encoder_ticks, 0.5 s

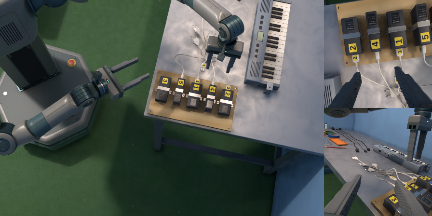R joints 51 -7 -78 96 -124 31 -7, 391 423 940, -9 97 -23, 99 10 4, 70. L joints 36 73 -14 78 76 -102 134, 524 702 931, 12 -9 -99, -64 -77 -1, 70. Torso joints 670. Camera 965 172 2430, -25 16 -95, 47 88 2
2623,1973,1157,3144,632,2396,1967,70,2458,2874,1884,2933,2916,884,3571,70,670

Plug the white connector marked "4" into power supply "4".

2623,1972,1157,3144,631,2397,1967,70,2470,2882,1886,2930,2921,867,3567,70,670
